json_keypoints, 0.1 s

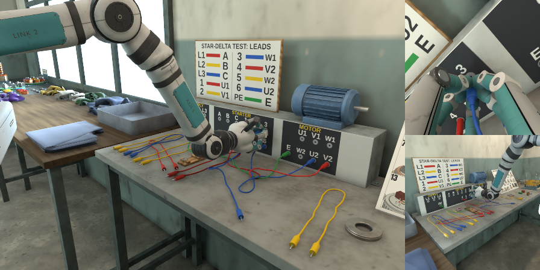R 875 126 99, 95 30 -5, -9 12 -99, 6, tips 0 -12 143, 10 -3 146, 6 8 143, -7 9 143, -12 -2 145. Camera 290 -667 403, 40 86 -31, 91 -42 -1
{"arm": {"points": [760.8, 89.7, 105.2, 876.2, 124.3, 111.8, 873.8, 127.4, 85.8], "thumb": [0.0, -11.8, 143.0], "index": [9.9, -3.1, 145.8], "middle": [6.2, 8.2, 142.9], "ring": [-6.6, 9.1, 143.2], "little": [-11.9, -2.4, 145.4]}}

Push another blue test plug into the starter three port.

{"arm": {"points": [766.8, 91.4, 106.0, 882.4, 125.8, 114.2, 879.7, 129.3, 85.1], "thumb": [0.0, 5.9, 131.0], "index": [-22.1, 7.6, 117.8], "middle": [-9.7, -12.8, 121.9], "ring": [10.0, -13.2, 121.3], "little": [20.3, 6.4, 118.4]}}
